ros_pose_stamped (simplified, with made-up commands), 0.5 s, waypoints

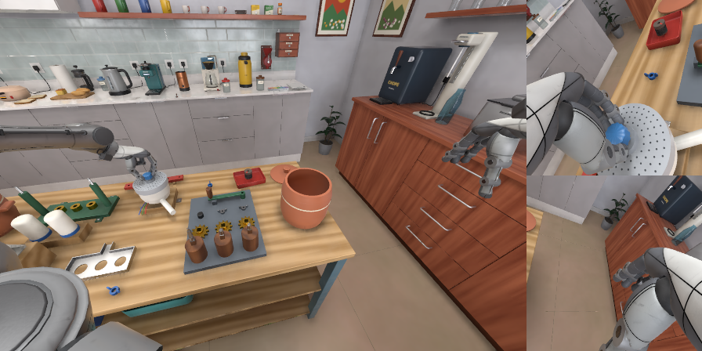R 567 -291 373, 0 0 -100, 100 0 0, 104, tips 9 -10 133, 25 112 135, 7 113 135, -11 113 131. L 534 642 166, -1 0 -100, -98 21 1, 23, tips 15 -31 133, 26 -70 135, 6 -70 134, -11 -46 60. Base. Head 18 38. Camera 136 27 610, 75 24 -62, 31 -95 0
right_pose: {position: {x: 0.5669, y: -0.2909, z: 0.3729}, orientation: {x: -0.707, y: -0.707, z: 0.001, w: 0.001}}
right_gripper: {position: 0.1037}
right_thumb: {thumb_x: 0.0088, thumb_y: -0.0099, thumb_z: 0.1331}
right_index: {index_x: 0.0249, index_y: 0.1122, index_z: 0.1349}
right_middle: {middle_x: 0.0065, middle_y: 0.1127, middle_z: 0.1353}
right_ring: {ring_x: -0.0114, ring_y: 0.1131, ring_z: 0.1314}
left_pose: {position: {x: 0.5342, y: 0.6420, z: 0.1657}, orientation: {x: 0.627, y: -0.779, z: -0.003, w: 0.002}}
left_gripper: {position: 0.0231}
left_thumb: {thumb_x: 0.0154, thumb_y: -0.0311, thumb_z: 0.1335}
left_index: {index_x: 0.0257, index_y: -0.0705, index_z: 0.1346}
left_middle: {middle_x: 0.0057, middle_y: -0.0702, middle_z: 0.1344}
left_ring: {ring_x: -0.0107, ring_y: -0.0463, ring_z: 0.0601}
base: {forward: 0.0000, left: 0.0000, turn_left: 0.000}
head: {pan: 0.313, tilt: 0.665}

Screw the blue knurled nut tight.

right_pose: {position: {x: 0.5667, y: -0.2899, z: 0.3733}, orientation: {x: -0.707, y: -0.707, z: 0.000, w: 0.001}}
left_pose: {position: {x: 0.5356, y: 0.6426, z: 0.1671}, orientation: {x: 0.240, y: -0.971, z: 0.001, w: 0.002}}
left_gripper: {position: 0.0090}
left_thumb: {thumb_x: 0.0164, thumb_y: -0.0589, thumb_z: 0.1226}
left_index: {index_x: 0.0236, index_y: -0.0573, index_z: 0.1305}
left_middle: {middle_x: 0.0056, middle_y: -0.0574, middle_z: 0.1293}
left_ring: {ring_x: -0.0106, ring_y: -0.0455, ring_z: 0.0607}
base: {forward: 0.0001, left: 0.0003, turn_left: 0.000}
